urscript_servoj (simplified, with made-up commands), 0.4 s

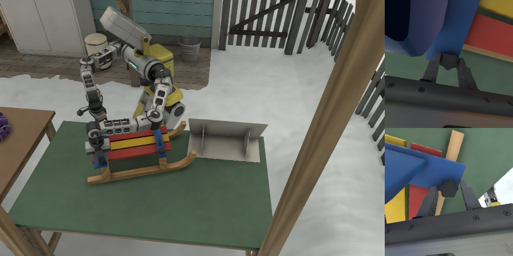R joints 93 -15 -92 59 -86 89 71, 434 142 166, 0 -1 -100, 4 -100 1, 44. L joints 77 47 -65 67 76 -100 83, 540 362 164, 0 0 -100, -91 40 0, 32. Torso joints 333. Base. Camera 824 1370 1318, -47 -55 -69, -77 64 2
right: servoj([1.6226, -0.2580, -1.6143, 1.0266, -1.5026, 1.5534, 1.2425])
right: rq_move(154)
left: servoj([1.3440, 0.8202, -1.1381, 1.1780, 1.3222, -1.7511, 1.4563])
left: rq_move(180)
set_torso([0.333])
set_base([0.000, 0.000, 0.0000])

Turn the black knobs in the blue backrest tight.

right: servoj([1.6172, -0.2557, -1.6076, 1.0304, -1.5141, 1.5544, 0.5691])
right: rq_move(142)
left: servoj([1.3394, 0.8213, -1.1325, 1.1824, 1.3194, -1.7533, 1.3536])
left: rq_move(145)
set_base([0.000, 0.000, 0.0002])
